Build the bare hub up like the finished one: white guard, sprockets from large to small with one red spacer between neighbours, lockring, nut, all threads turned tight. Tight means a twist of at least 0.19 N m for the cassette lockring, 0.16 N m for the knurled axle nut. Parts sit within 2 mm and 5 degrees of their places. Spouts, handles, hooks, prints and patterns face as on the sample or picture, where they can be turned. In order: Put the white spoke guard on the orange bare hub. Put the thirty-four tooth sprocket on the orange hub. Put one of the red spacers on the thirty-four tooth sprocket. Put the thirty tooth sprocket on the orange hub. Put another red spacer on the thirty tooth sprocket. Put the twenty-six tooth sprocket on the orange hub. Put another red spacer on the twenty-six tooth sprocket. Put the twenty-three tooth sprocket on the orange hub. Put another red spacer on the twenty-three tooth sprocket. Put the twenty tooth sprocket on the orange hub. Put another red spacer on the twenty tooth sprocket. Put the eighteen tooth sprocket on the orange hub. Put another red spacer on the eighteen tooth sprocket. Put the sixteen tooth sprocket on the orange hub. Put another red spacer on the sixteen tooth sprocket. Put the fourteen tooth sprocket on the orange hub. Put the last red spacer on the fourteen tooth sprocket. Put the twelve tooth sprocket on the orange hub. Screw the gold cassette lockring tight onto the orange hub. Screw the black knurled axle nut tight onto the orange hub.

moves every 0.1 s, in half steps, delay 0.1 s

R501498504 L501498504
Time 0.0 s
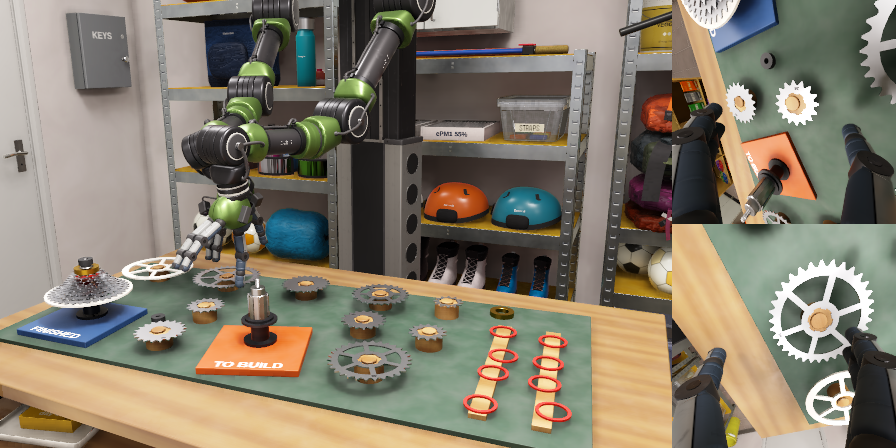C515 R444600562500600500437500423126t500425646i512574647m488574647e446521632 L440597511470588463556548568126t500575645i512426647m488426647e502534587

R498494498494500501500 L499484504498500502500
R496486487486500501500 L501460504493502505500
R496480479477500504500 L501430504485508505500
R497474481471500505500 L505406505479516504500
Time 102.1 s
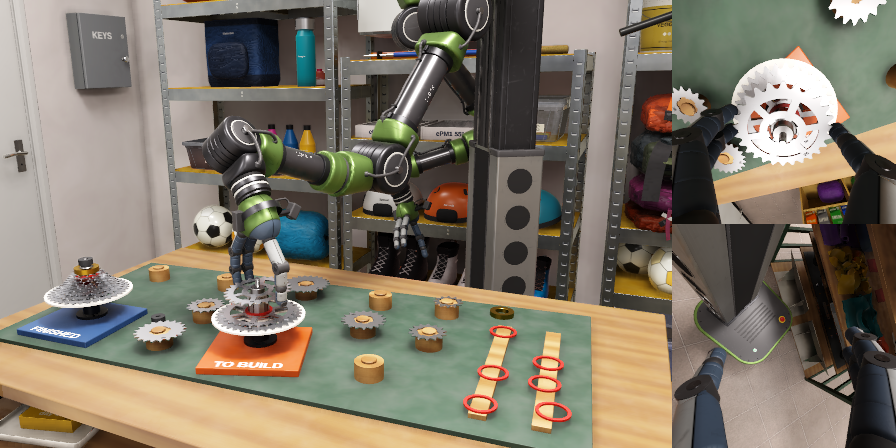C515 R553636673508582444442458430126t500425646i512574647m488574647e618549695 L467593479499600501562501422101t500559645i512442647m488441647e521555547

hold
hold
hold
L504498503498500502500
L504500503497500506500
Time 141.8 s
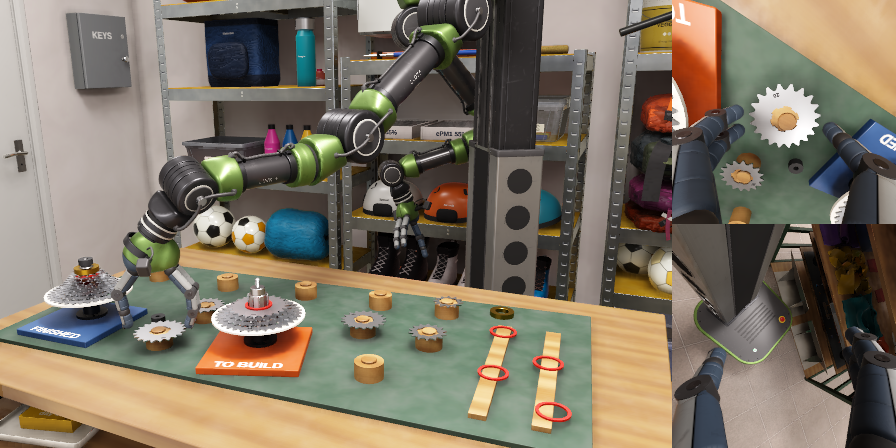C515 R553636673508582444442458430126t500425646i512574647m488574647e618549695 L423607481501600500400501496087t500553646i512448647m488448647e506538536

hold
L502506502
L502514502
L502518502
L502518502
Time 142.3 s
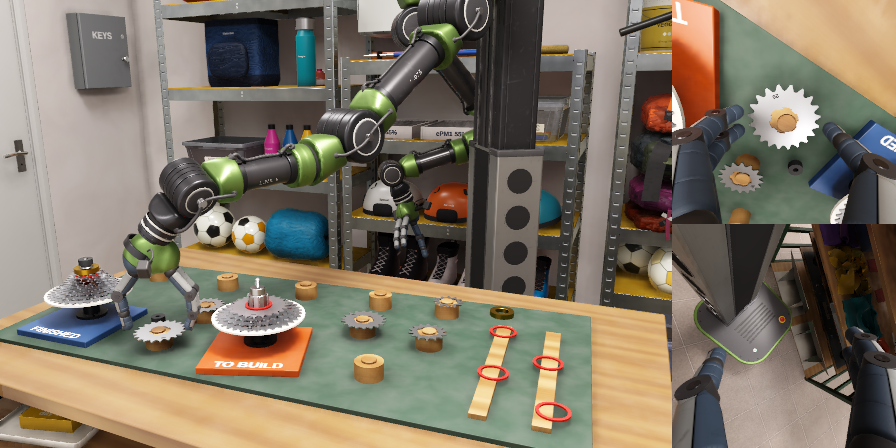C515 R553636673508582444442458430126t500425646i512574647m488574647e618549695 L423609481501600500400501496087t500553646i512448647m488448647e505537535

L502512502
L502508502
hold
hold
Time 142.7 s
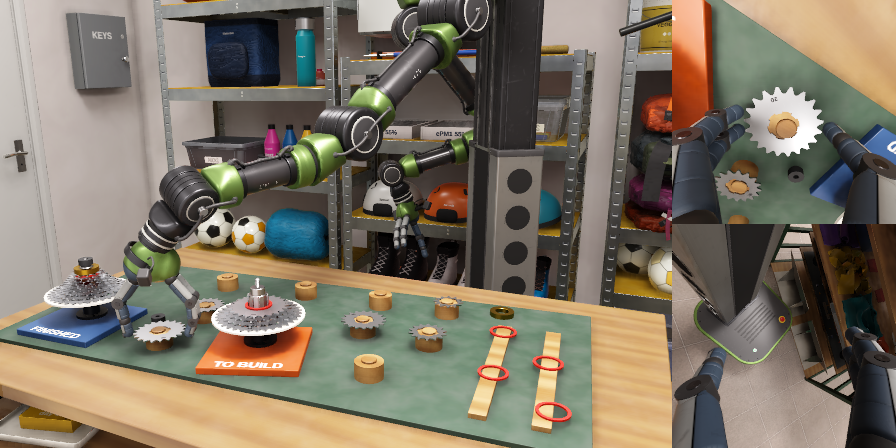C515 R553636673508582444442458430126t500425646i512574647m488574647e618549695 L423611481501600500400501496087t500553646i512448647m488448647e505536535

hold
Lt500496500i500504500m500504500
Lt500494500
Lt500496500i500503500m500503500
Lt500497500i500502500m500502500
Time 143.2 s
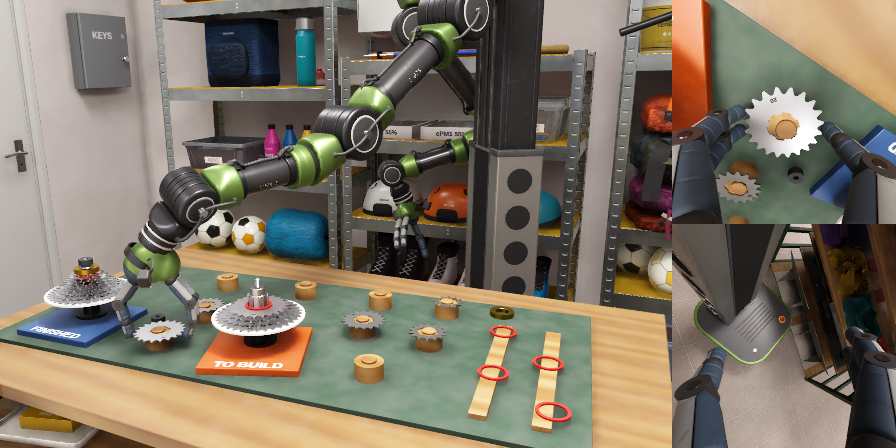C515 R553636673508582444442458430126t500425646i512574647m488574647e618549695 L423611481501600500400501496079t500548645i512452647m488452647e505536535

Lt500495500i500505500m500505500
hold
Lt500499500i500501500m500501500
Lt500496500i500502500m500502500
Lt500494500i500504500m500504500
hold
Lt500494500i500505500m500505500
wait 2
L499484504
L497466506
L499436506500502502500
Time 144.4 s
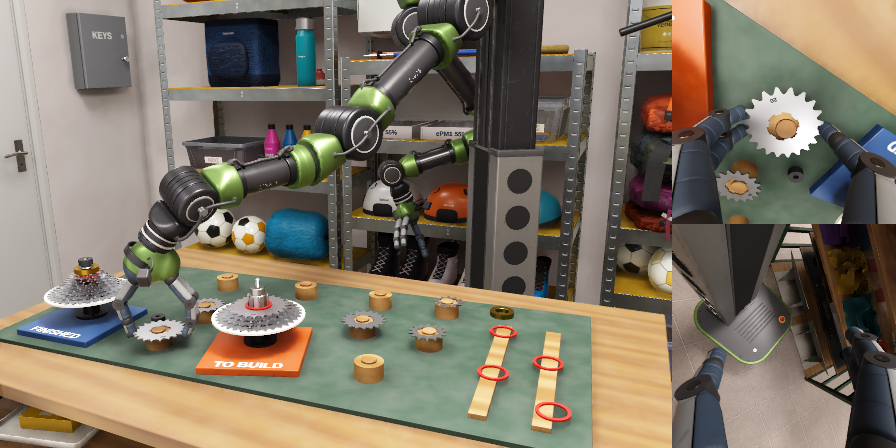C515 R553636673508582444442458430126t500425646i512574647m488574647e618549695 L422609481501600500400501496077t500547645i512453647m488453647e505537535

L505412505
L520394502500508500500
L537390499500512500500
L562400495500520500500
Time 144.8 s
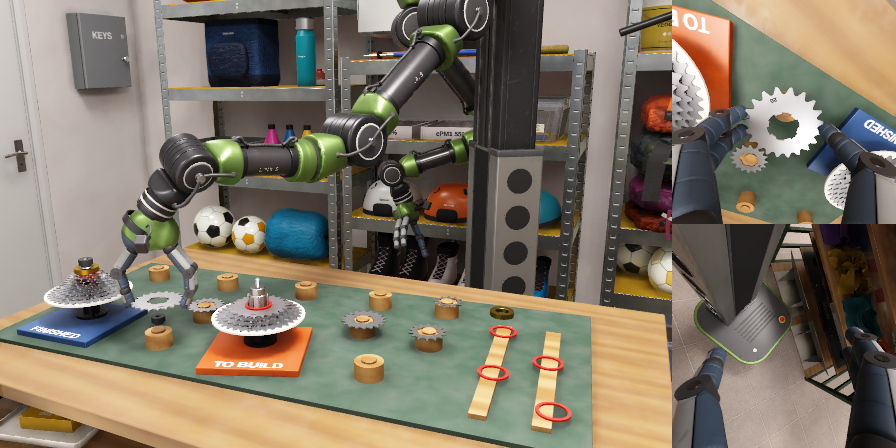C515 R553636673508582444442458430126t500425646i512574647m488574647e618549695 L424593481500600500400500500077t500547645i512453647m488453647e508541537

L584416495500528500500
L607442495500536498500
L619466493500542498500
L625486492502544498500
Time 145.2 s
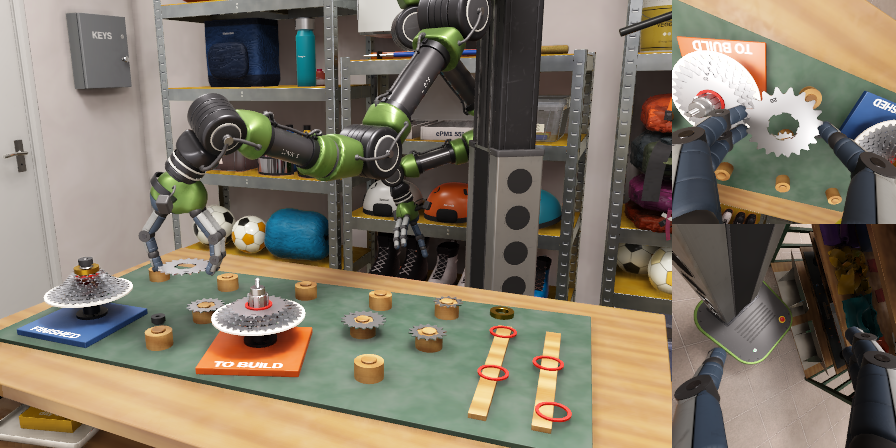C515 R553636673508582444442458430126t500425646i512574647m488574647e618549695 L441582480500600499402501519077t500547645i512453647m488453647e517547536

L626498491502544498500
L615518493502540500500
L599538494500534500500
L565548498500522500500
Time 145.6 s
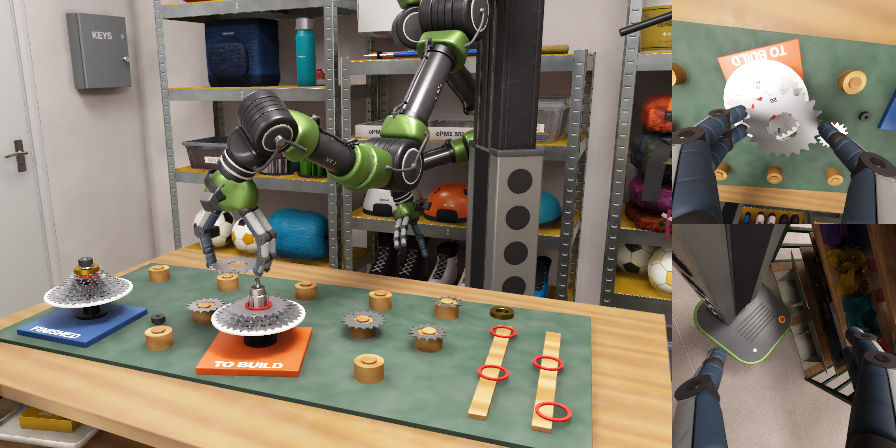C515 R553636673508582444442458430126t500425646i512574647m488574647e618549695 L461584478500600499409500542077t500547645i512453647m488453647e527553537

L533544500
L508528501500504498500
L502514502
hold
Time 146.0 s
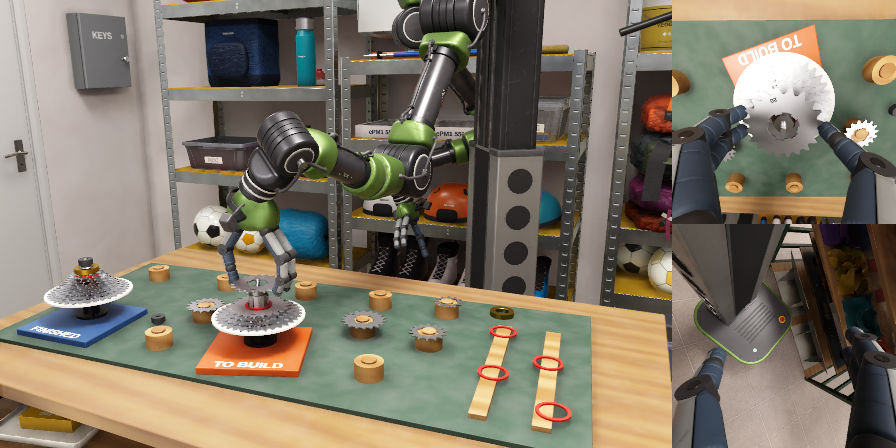C515 R553636673508582444442458430126t500425646i512574647m488574647e618549695 L465590478501600500412501547077t500547645i512453647m488453647e530555538

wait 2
L502502502
L502508502
L502512502
L502512502
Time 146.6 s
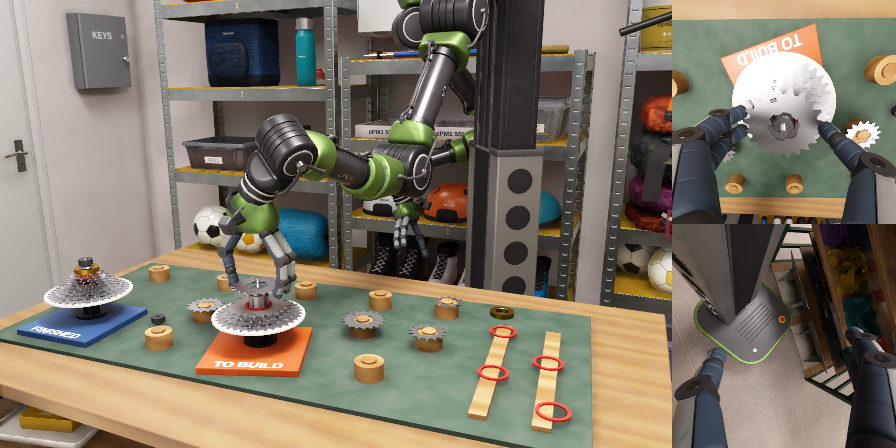C515 R553636673508582444442458430126t500425646i512574647m488574647e618549695 L465592478501600500412501547077t500547645i512453647m488453647e530555538

L502508502
L502506502
L502506502
L502506502
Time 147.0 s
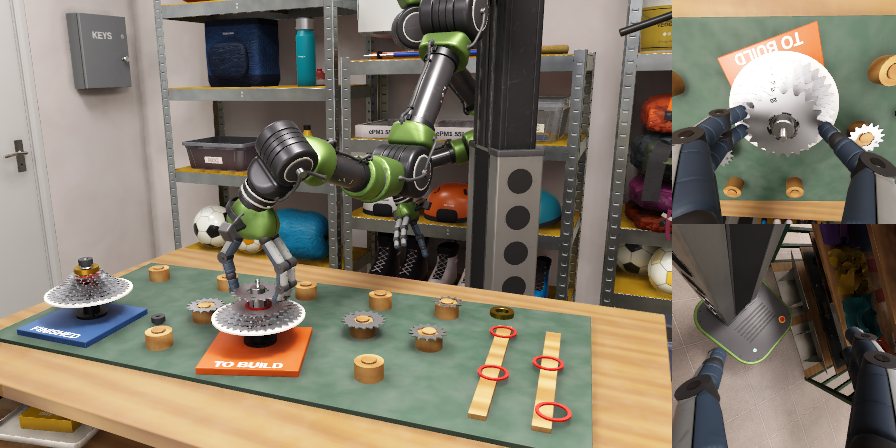C515 R553636673508582444442458430126t500425646i512574647m488574647e618549695 L465593478501600500412501547077t500547645i512453647m488453647e530555538

L502506502
L502506502
L502510502
L502512502t500495500i500504500m500504500
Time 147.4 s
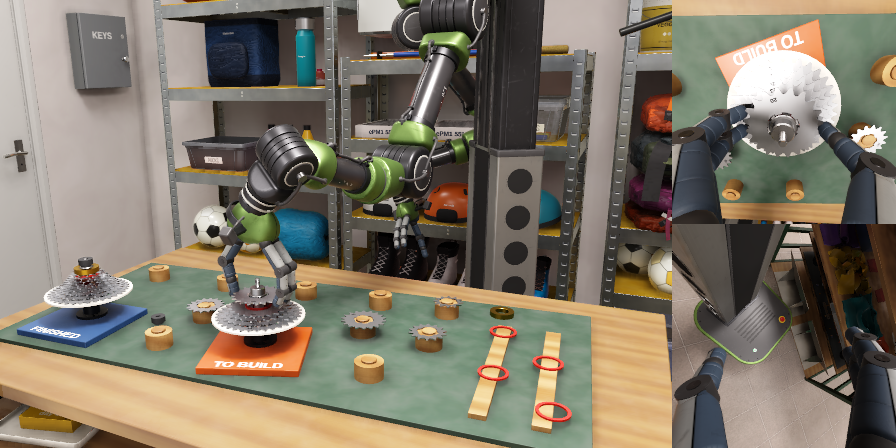C515 R553636673508582444442458430126t500425646i512574647m488574647e618549695 L465595478501600500412501547077t500547645i512453647m488453647e530556538

Lt500498500i500501500m500501500
Lt500501500i500499500m500499500
L502498502t500502500i500498500m500498500
Lt500504500i500496500m500496500
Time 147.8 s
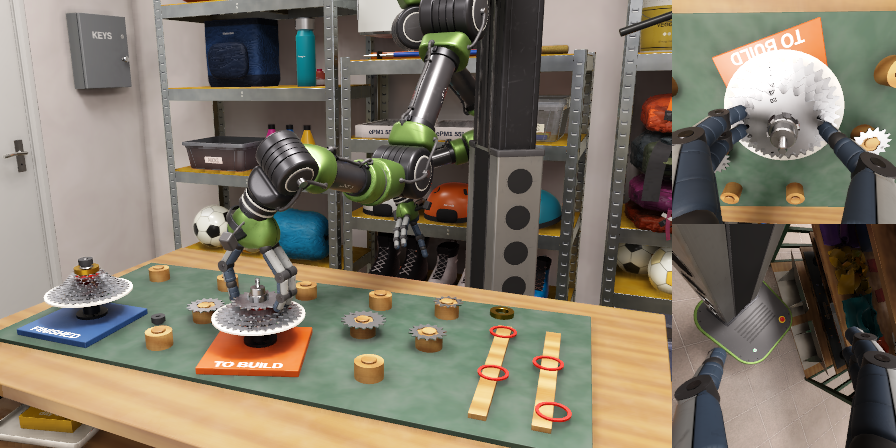C515 R553636673508582444442458430126t500425646i512574647m488574647e618549695 L465597478501600500412501547079t500547645i512452647m488452647e530556539

Lt500504500i500496500m500496500
Lt500504500i500498500m500498500
L502498502i500499500
hold
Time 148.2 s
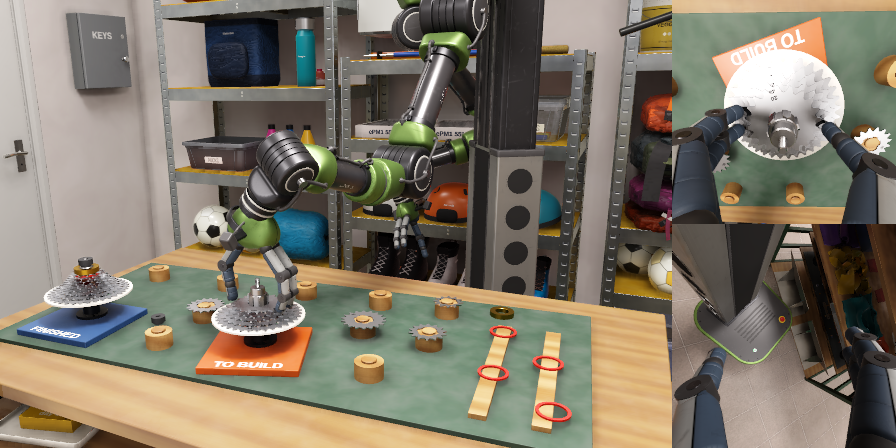C515 R553636673508582444442458430126t500425646i512574647m488574647e618549695 L465597478501600500412501547087t500552646i512448647m488448647e530556539

hold
L502466502
L506436501
L528412493498496502500
L558416484497494504500t500496500i500504500m500504500
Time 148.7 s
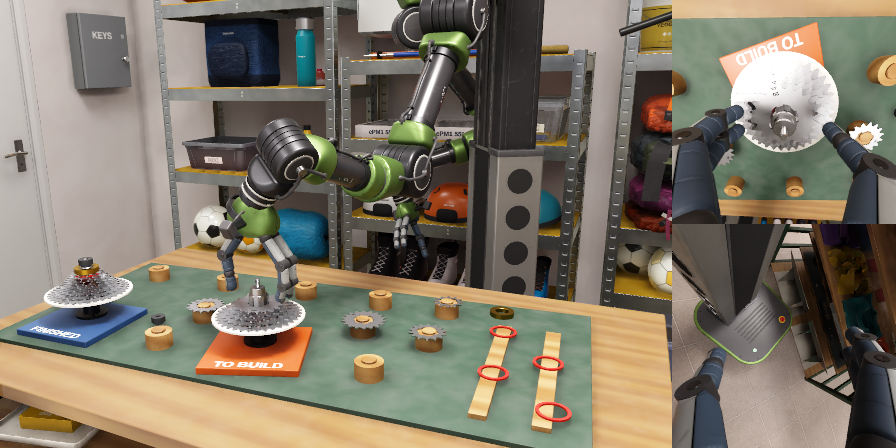C515 R553636673508582444442458430126t500425646i512574647m488574647e618549695 L466588478501600499411501546087t500552646i512448647m488448647e530555538

L590438474497490504500t500488500i500512500m500512500
L609460469495488503500
L618480465495486503500t500488500i500512500m500512500
L621492463495486503500t500498500i500501500m500501500
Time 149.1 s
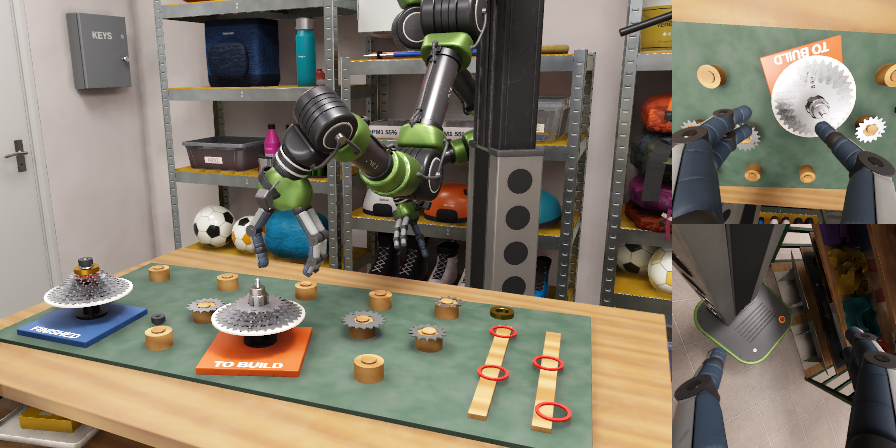C515 R554636673508582444442458430126t500425646i512574647m488574647e618549695 L483580472498600496408500540064t500541646i512459647m488460647e538558537

L621496463494486501500t500495500i500504500m500504500
L621498463494488501500t500499500i500501500m500501500
L621498463494488501500t500496500i500504500m500504500
L621500463494486501500
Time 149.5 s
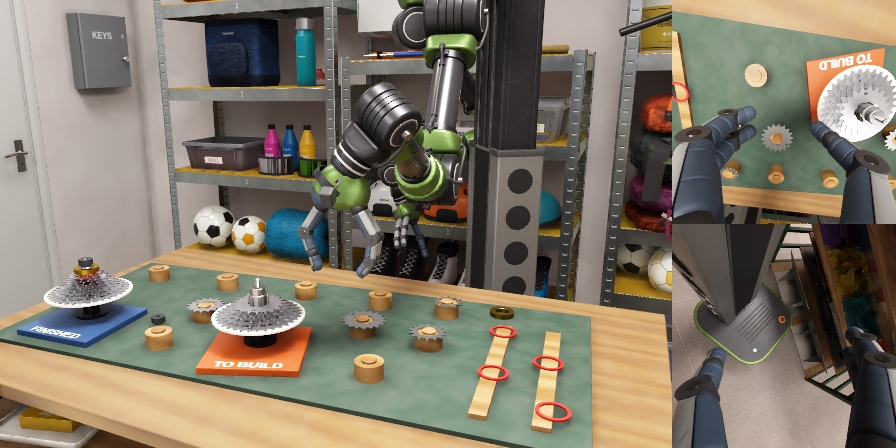C515 R554636673508582444442458430126t500425646i512574647m488574647e618549695 L505580465497600493405499533059t500538646i512462647m488462647e548560538

L621504463494486499500t500497500
L621508463496486499500t500494499i500505499m500505499
L619516463498486498500t500499500i500502500m500502500
L617524462498486498500t500501500m500501500
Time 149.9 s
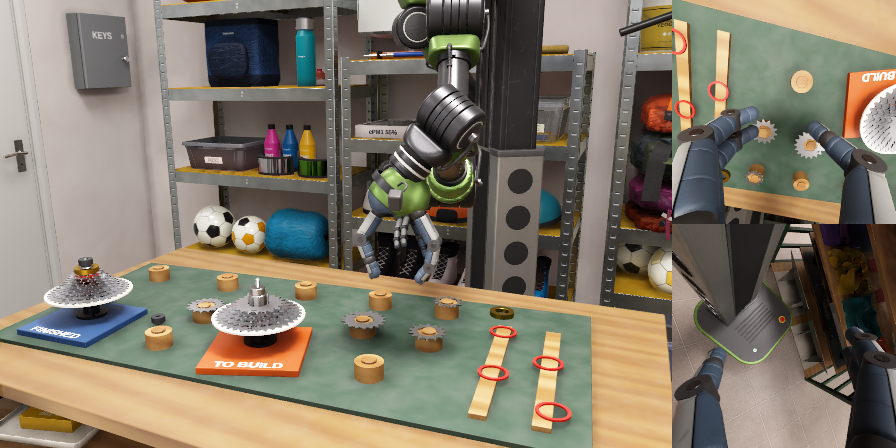C515 R554636673508582444442458430126t500425646i512574647m488574647e618549695 L526581458497599490403500524050t500533645i512466646m488466646e556561537

L612534464500488498500
L608548467503488496500
L597566469507490497500
L584582473509490496500
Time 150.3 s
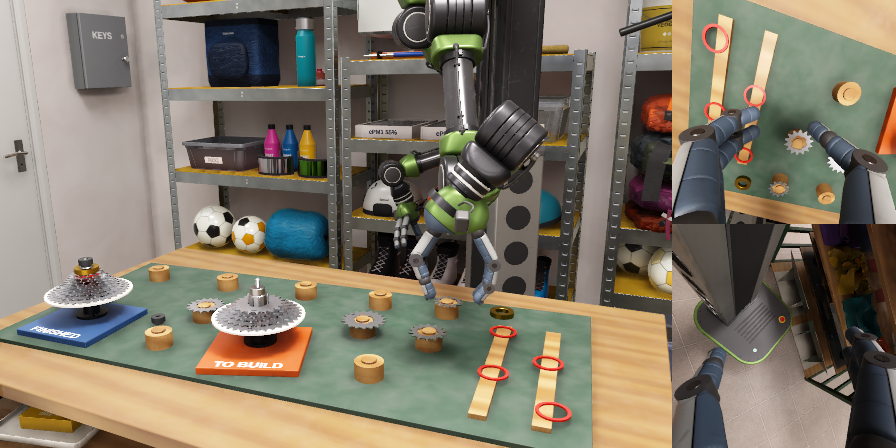C515 R554636673508582444442458430126t500425646i512574647m488574647e618549695 L545590452499600492401501517053t500535645i512466647m488466647e563561535

L563594479511492498500
L543600486511494498500
L523586494509498498500
L513562498
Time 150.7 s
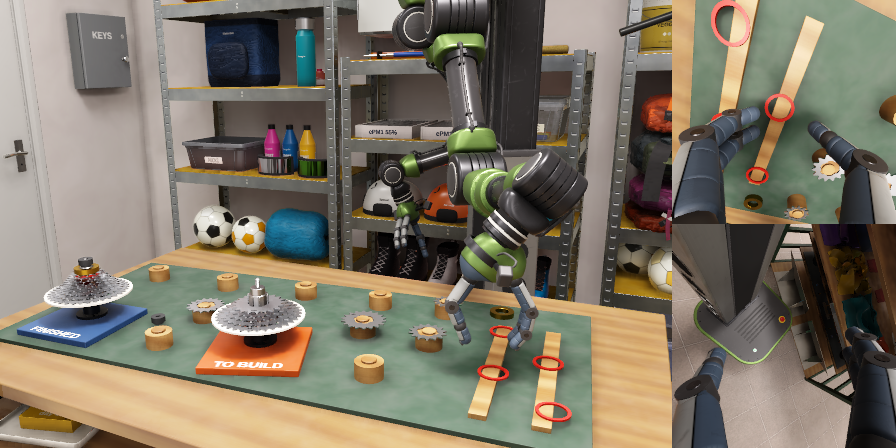C515 R554636673508582444442458430126t500425646i512574647m488574647e618549695 L555607449500600499401501513053t500535645i512466647m488466647e566559533

L504532501
L500512502500500500500
hold
hold
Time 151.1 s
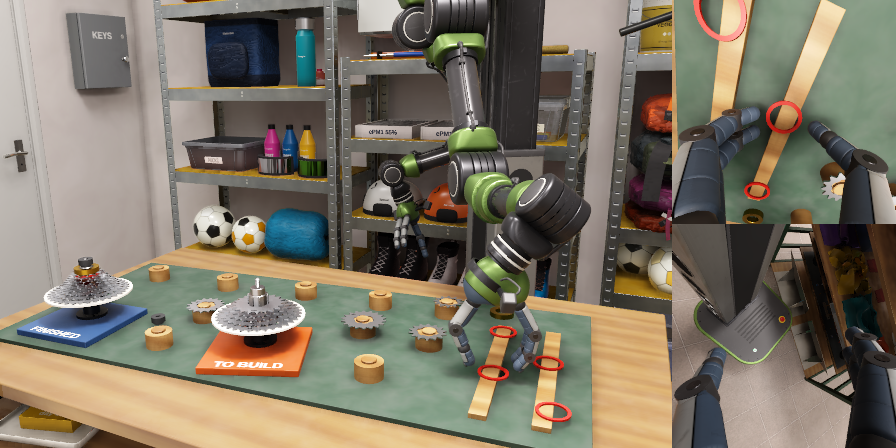C515 R554636673508582444442458430126t500425646i512574647m488574647e618549695 L555611449501600500401501514053t500535645i512466647m488466647e566559533

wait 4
L498498502
hold
hold
hold
L500508502
L502516502t500496500i500503500m500503500
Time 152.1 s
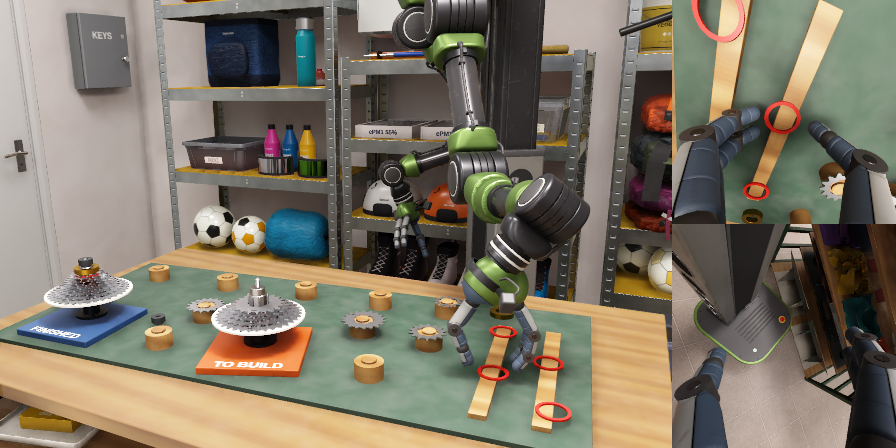C515 R554636673508582444442458430126t500425646i512574647m488574647e618549695 L555611449501600500401501514053t500535645i512466647m488466647e566559532

L502520502t500498500i500502500m500502500
L500520502t500496500i500503500m500503500
L500514502t500499500i500501500m500501500
L500508502
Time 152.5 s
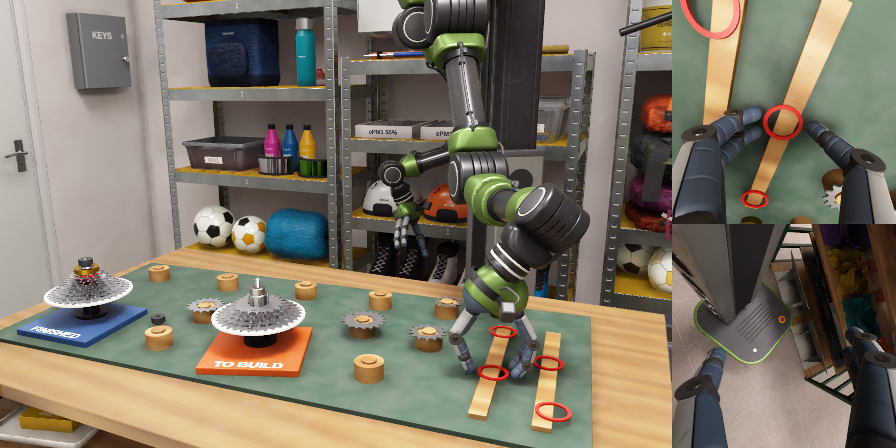C515 R554636673508582444442458430126t500425646i512574647m488574647e618549695 L555615449501600500401501514047t500532646i512468647m488468647e566559533

Lt500501500
L500500502
Lt500496500i500505500m500504500
Lt500495500m500505500
Li500505500m500505500
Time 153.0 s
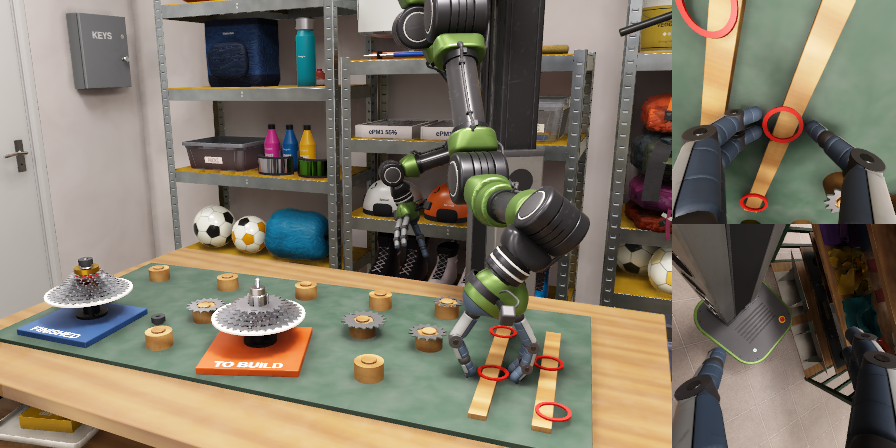C515 R554636673508582444442458430126t500425646i512574647m488574647e618549695 L555615449501600500401501514045t500531646i512470647m488469647e566559532

Lt500495500i500505500m500505500
Lt500495500i500505500m500505500
Lt500497499i500502499m500502499
Lt500494498i500503499m500503499
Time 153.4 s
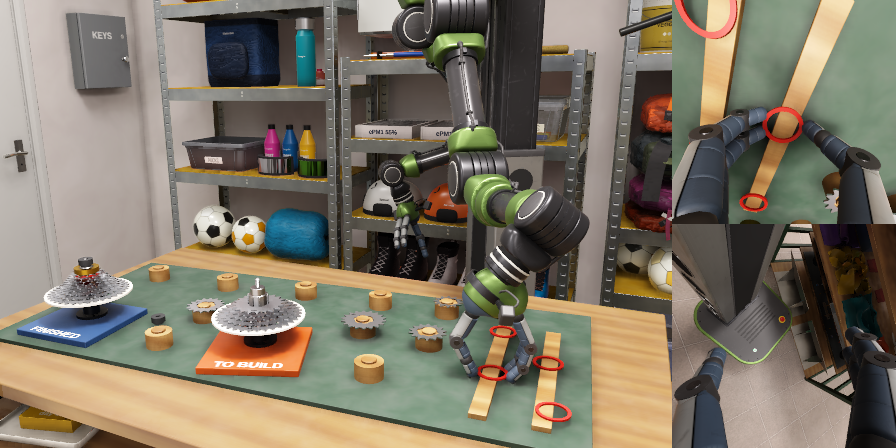C515 R554636673508582444442458430126t500425646i512574647m488574647e618549695 L555615449501600500401501514037t500528646i512474647m488474647e566559532

hold
Lt500494499i500505499m500505499
Lt500495499i500504499
Lt500496499m500504499
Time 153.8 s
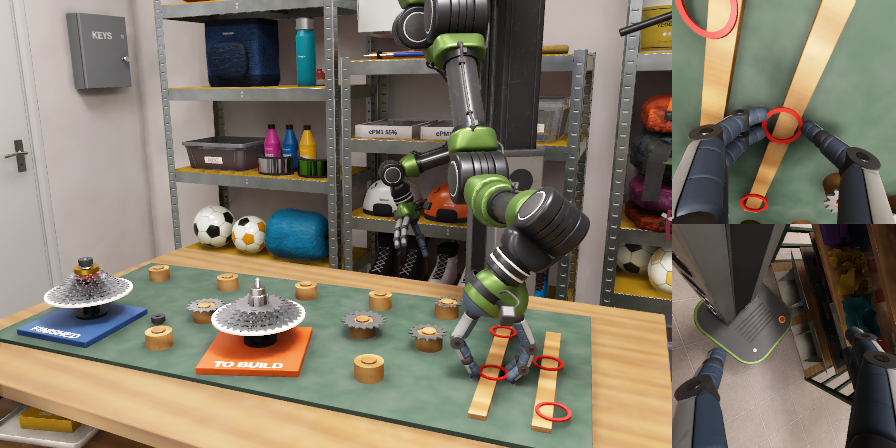C515 R554636673508582444442458430126t500425646i512574647m488574647e618549695 L555615448501600500401501514036t500527645i512474647m488473647e566559532

hold
hold
L500464502i500503499
L495428503498500500500
L482394507494500501500
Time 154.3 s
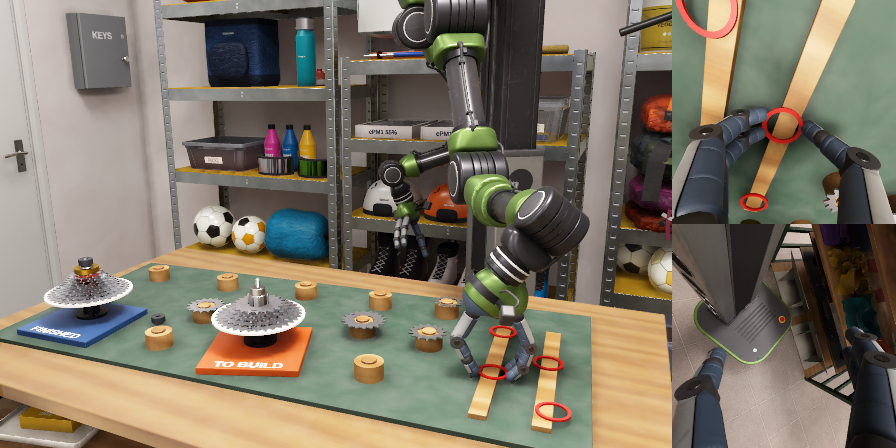C515 R554636673508582444442458430126t500425646i512574647m488574647e618549695 L555613449501600500401501514036t500527645i512474646m488473646e566559533

L465382516492502501500
L441386524490506500500t500495499m500505499
L419398532492508501500i500504499
L398420536496510501500t500494499
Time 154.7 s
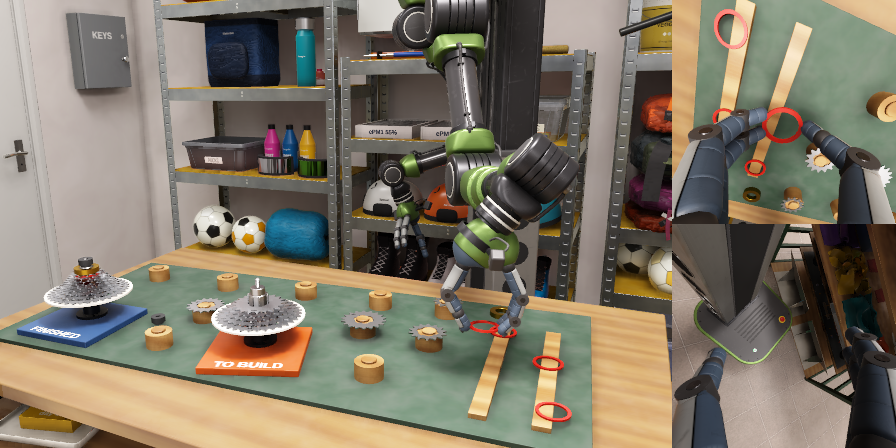C515 R554636673508582444442458430126t500425646i512574647m488574647e618549695 L548593451501600494401502515036t500527645i512474646m488473646e563560535

L387438540500510502500
L378456543500510502500
L374470544502510502500t500496499
L370482545502512502500i500503500
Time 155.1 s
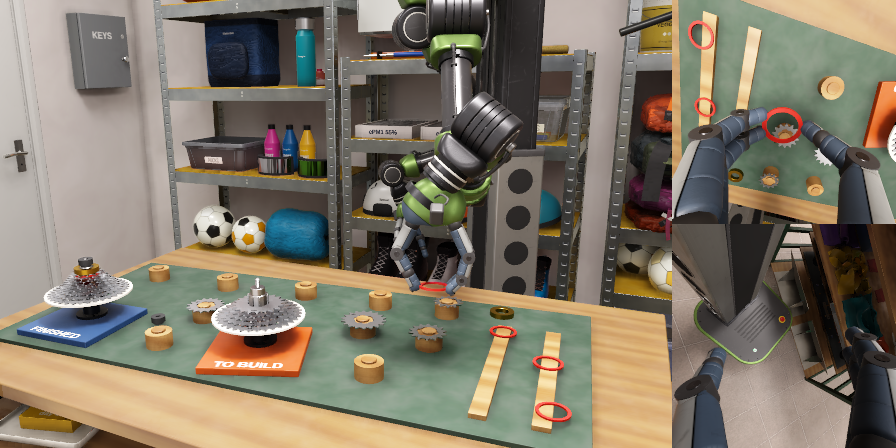C515 R554636673508582444442458430126t500425646i512574647m488574647e618549695 L528582457500600493402501521036t500527645i512474646m488473646e555561536

L370488545504512501500
L370494545504512501500m500504500
L370496545504512499500m500504499
L370498545504512499500
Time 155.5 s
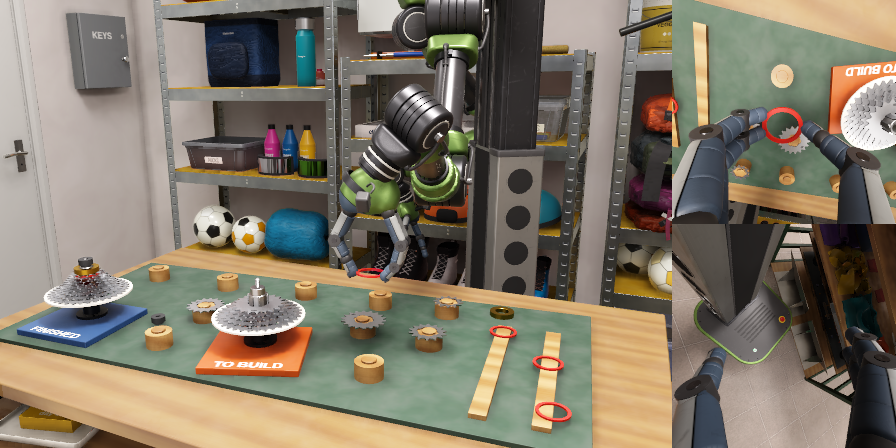C515 R554636673508582444442458430126t500425646i512574647m488574647e618549695 L505581465499600495404501528037t500527645i512474647m488473647e546560537

L370498545504510499500
L372500546504510499500
L374502544504510499500
L383518542504512499500
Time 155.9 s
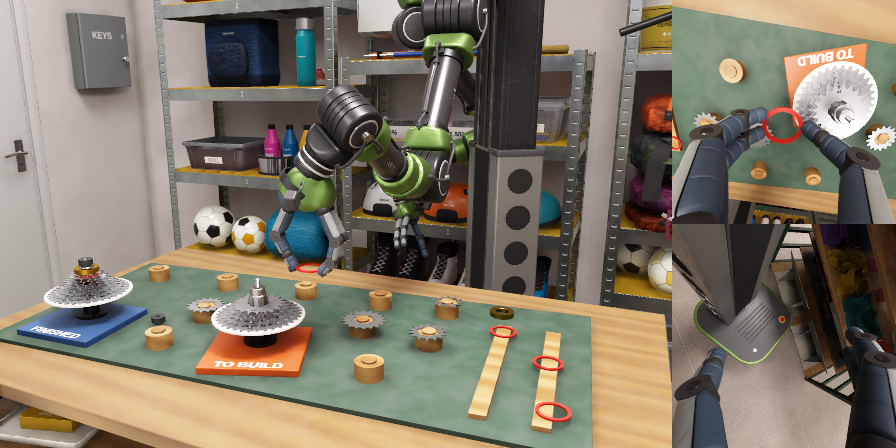C515 R554636673508582444442458430126t500425646i512574647m488574647e618549695 L481581472501600498406502535036t500527645i512474647m488473646e536557537

L397534538502510500500i500504499m500505499
L432546526502506500500t500495499
L469544513i500505499
L495530505
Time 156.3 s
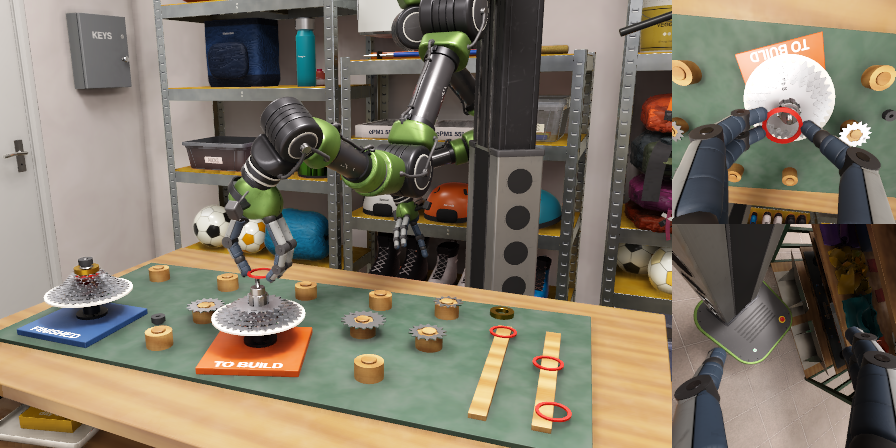C515 R553636673508582444442458430126t500425646i512574647m488574647e618549695 L465587478502600500408502540036t500527645i512474647m488473646e529555538

L504514503i500504499
Lt500496499i500503499m500504499
hold
hold
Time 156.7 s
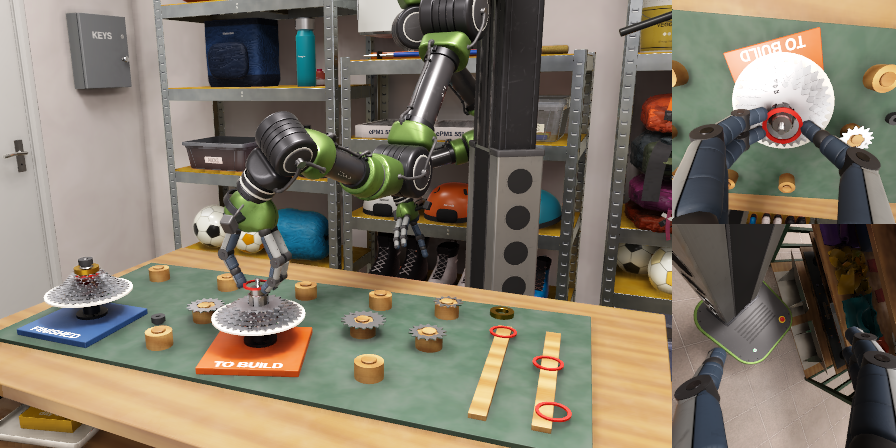C515 R554636673508582444442458430126t500425646i512574647m488574647e618549695 L465590478501600500408501540036t500527645i512474647m488473646e530555538

hold
hold
hold
L504496503
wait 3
L502504502
L502510502
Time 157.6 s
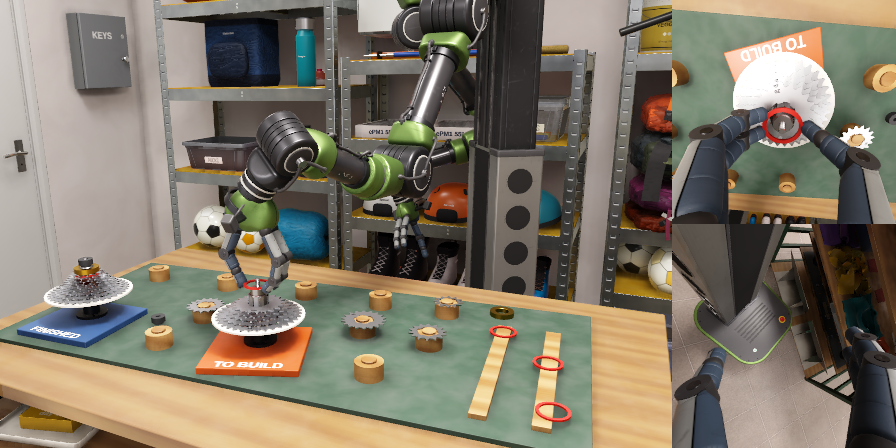C515 R553636673508582444442458430126t500425646i512574647m488574647e618549695 L465590478501600500408501540036t500527645i512474646m488473646e530556538

L502514502
L502512502
L502510502
L502506502
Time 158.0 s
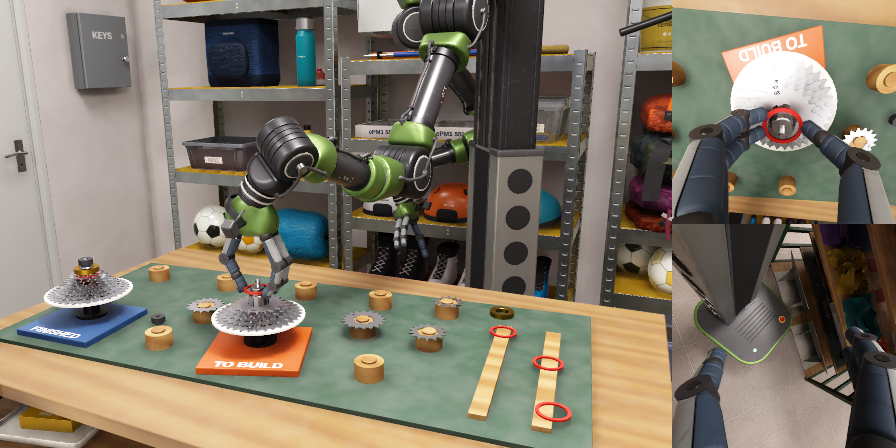C515 R553636673508582444442458430126t500425646i512574647m488574647e618549695 L465593478501600500408501540036t500527645i512474646m488473646e530556539

L502506502
L502506502
L502506502
L502506502
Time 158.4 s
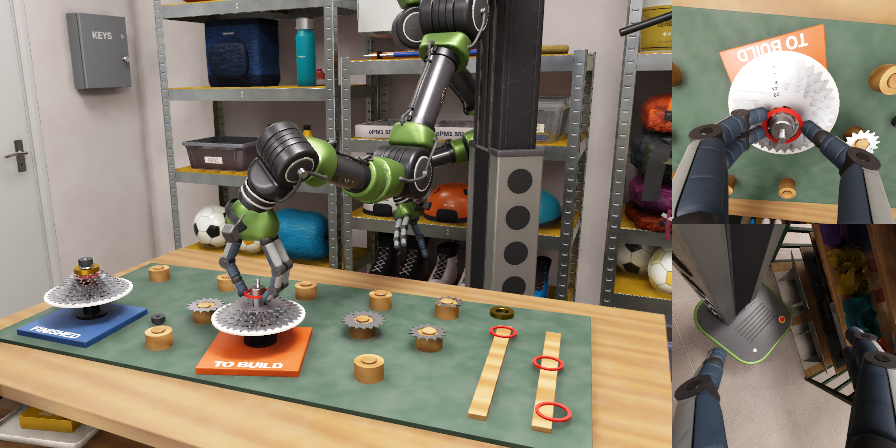C515 R553636673508582444442458430126t500425646i512574647m488574647e618549695 L465594478501600500408501539036t500527645i512474646m488473646e531556539

L502506502
L502506502t500497500i500502500m500503500
Lt500499500i500501500m500501500
Lt500501500i500499500m500499500
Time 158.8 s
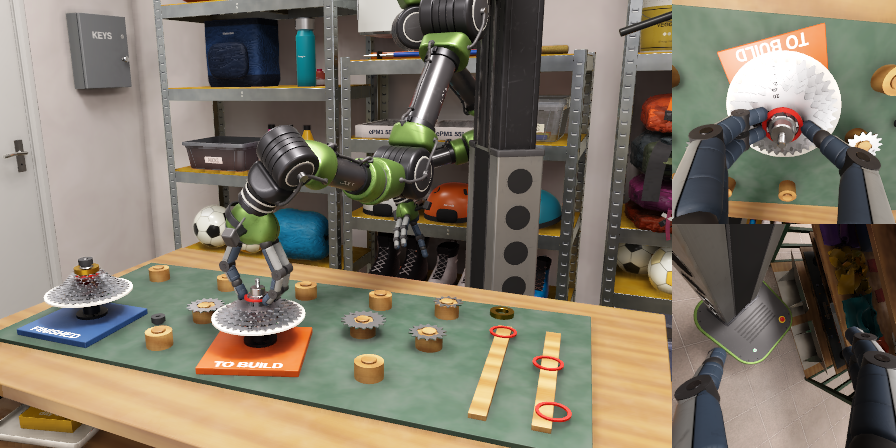C515 R553636673508582444442458430126t500425646i512574647m488574647e618549695 L465595478501600500408501540037t500528645i512474647m488473647e531556539

Lt500502500i500498500m500498500
Lt500503500i500496500m500496500
Lt500505500i500495500m500495500
Lt500507500i500493500m500494500
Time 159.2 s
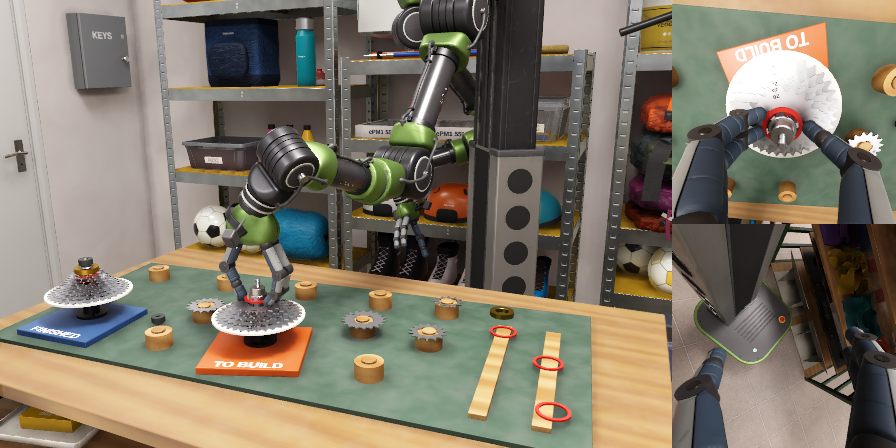C515 R553636673508582444442458430126t500425646i512574647m488574647e618549695 L465596478501600500408501540042t500530645i512471647m488471647e531556539

Lt500508500i500495500
hold
Lt500503500
Lt500499500
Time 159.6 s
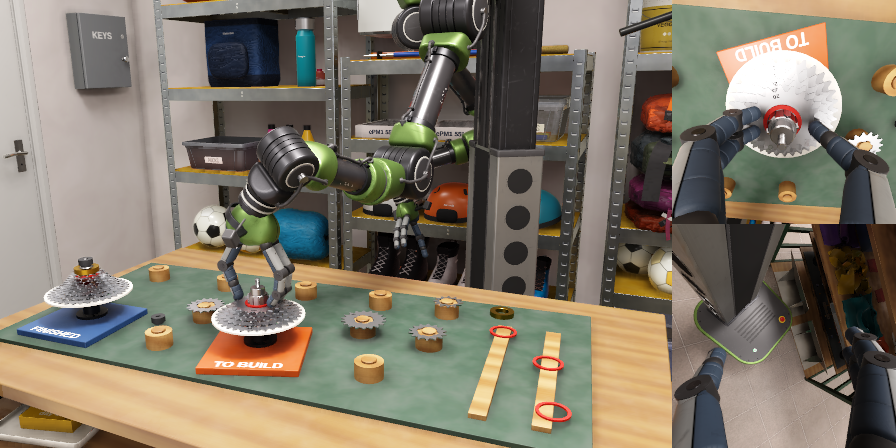C515 R553636673508582444442458430126t500425646i512574647m488574647e618549695 L465596478501600500408501540055t500538645i512466647m488466647e531556539

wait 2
L502490502t500508500i500490500m500491500
L503480505t500513500i500486500m500486500
L511464506498500502500
L525450509495502503500t500507500
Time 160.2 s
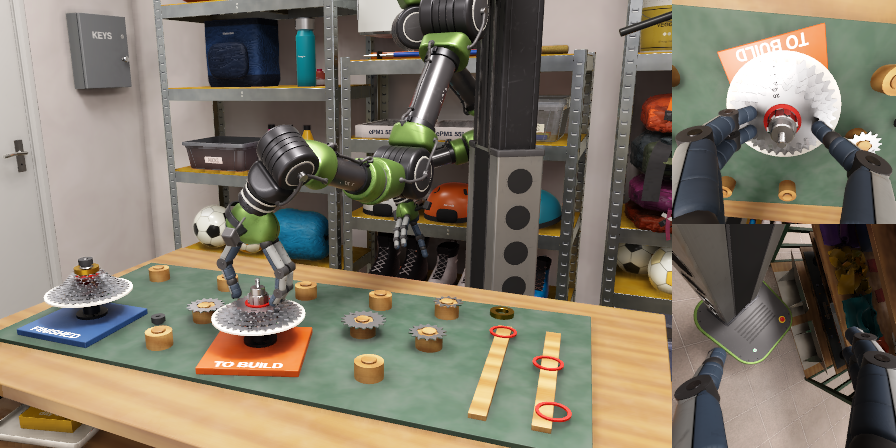C515 R553636673508582444442458430126t500425646i512574647m488574647e618549695 L465594478501600500408501539071t500545646i512457647m488457647e531556539

L554446514495504505500
L585450524493506505500
L611464528493508505500
L620480532493508505500
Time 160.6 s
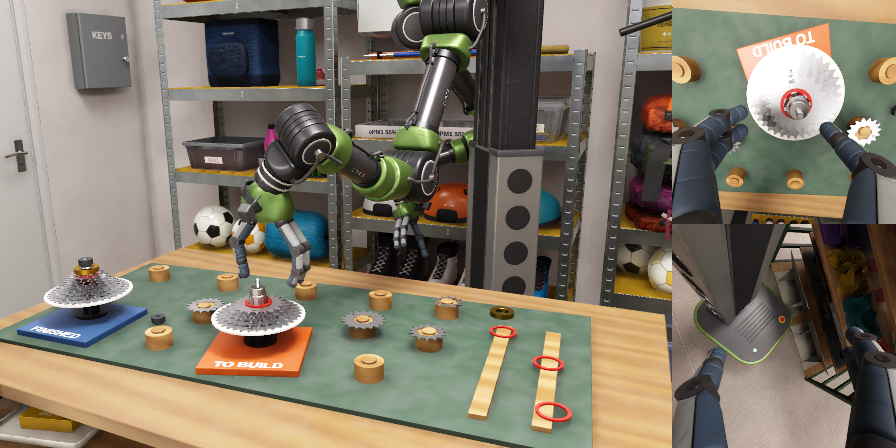C515 R553636673508582444442458430126t500425646i512574647m488574647e618549695 L475585481498600496409500542080t500549646i512453647m488452647e538561544

L622498533493510505500
L620514532493510503500
L610540530494508501500
L597562526498508498500
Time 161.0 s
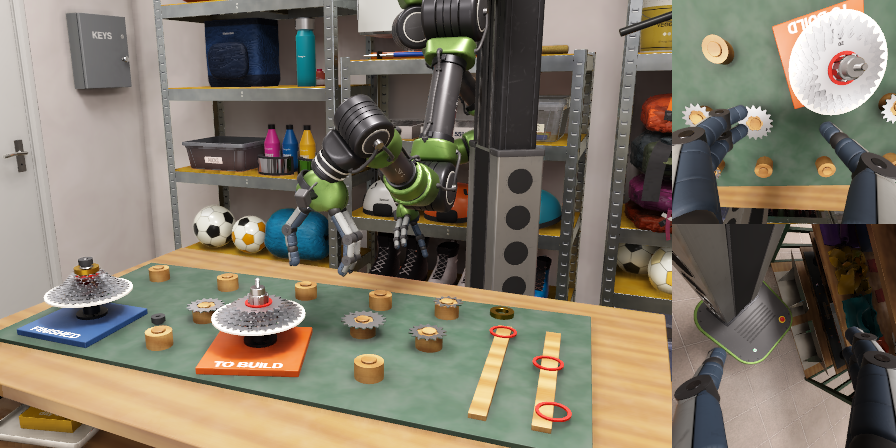C515 R554636673508582444442458430126t500425646i512574647m488574647e618549695 L496585486495599491412499547080t500549646i512452647m488452647e550568554

L574588520505506493500
L549596511512504490500
L525586507514502490500
L512564502512500492500
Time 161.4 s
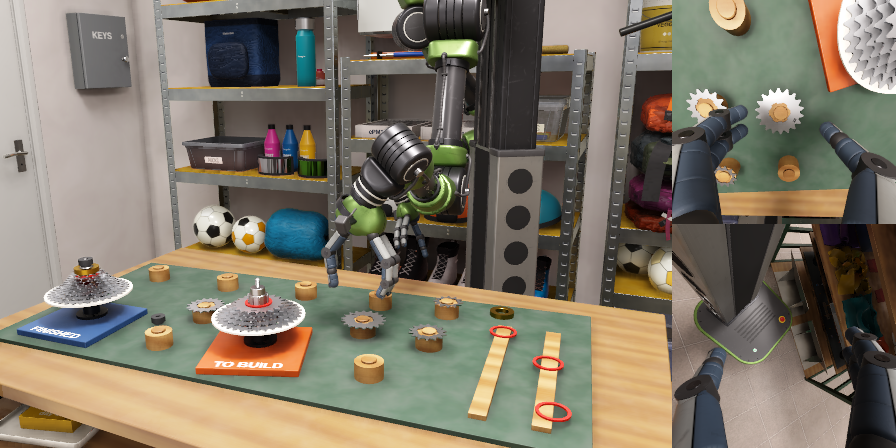C515 R554636673508582444442458430126t500425646i512574647m488574647e618549695 L509600489498600495413501550080t500549646i512452647m488452647e554570560

L504534503507500495500
L502514502
hold
hold
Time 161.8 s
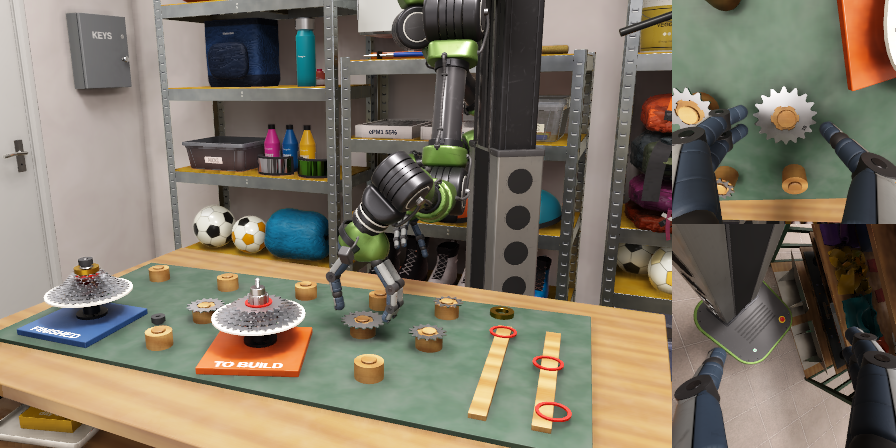C515 R554636673508582444442458430126t500425646i512574647m488574647e618549695 L509607489501600500413501550080t500549646i512452647m488452647e554570559

hold
L500506502
L500516502
L500520502
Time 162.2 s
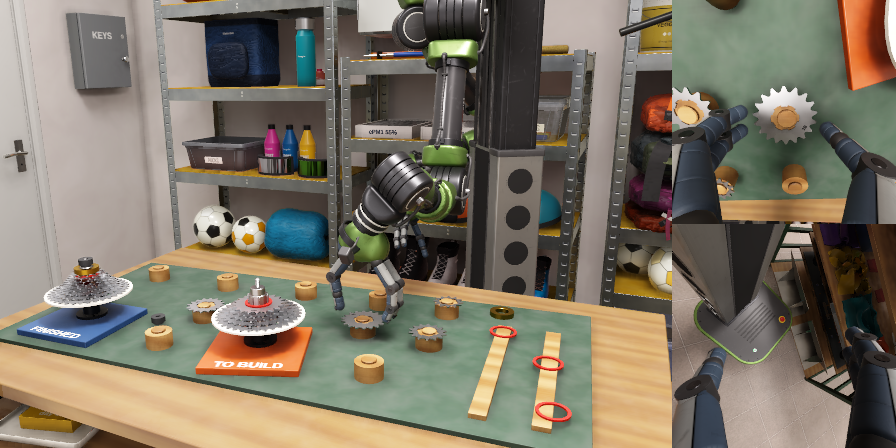C515 R554636673508582444442458430126t500425646i512574647m488574647e618549695 L509607489501600499413501550080t500549646i512452647m488452647e554570560

L500520502
L500514502
L500508502
hold
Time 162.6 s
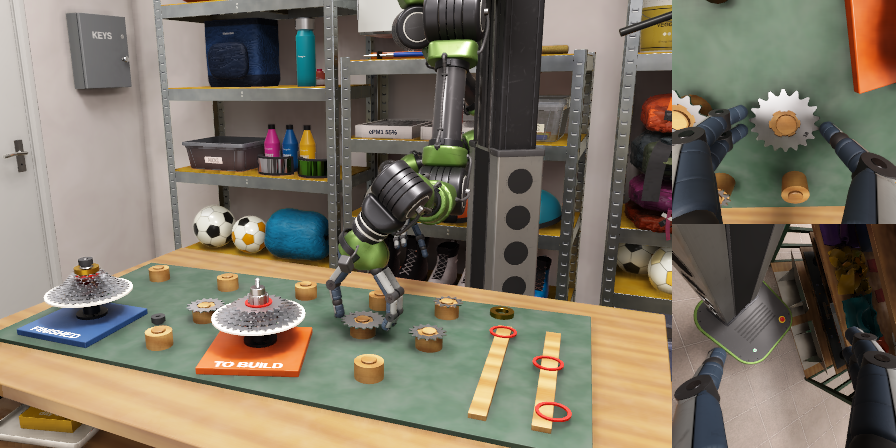C515 R554636673508582444442458430126t500425646i512574647m488574647e618549695 L509611489501600500413501550080t500549646i512452647m488452647e554570560

hold
Lt500496500i500504500m500504500
Lt500494500i500505500m500505500
Lt500496500i500503500m500503500
Lt500498500i500503500m500503500
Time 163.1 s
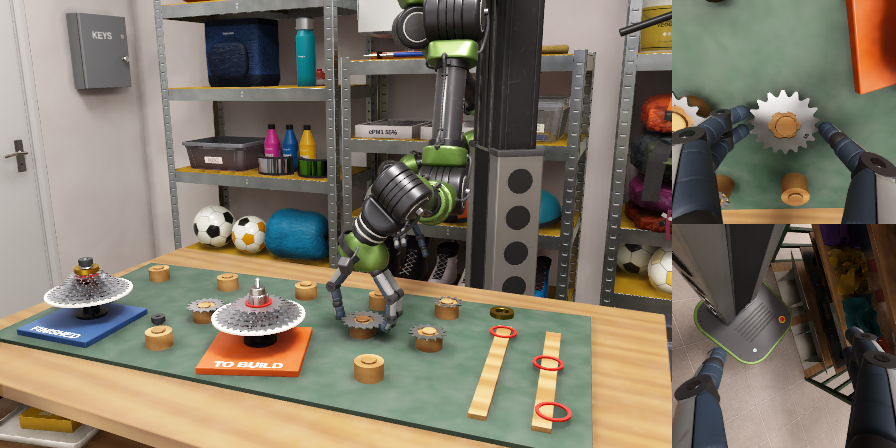C515 R554636673508582444442458430126t500425646i512574647m488574647e618549695 L509611489501600499413501550073t500545646i512456647m488455647e554570560

Li500505500m500505500
hold
Li500499500m500501500
Lt500495500i500501500m500501500
Lt500492500i500503500m500502500
Lm500503500
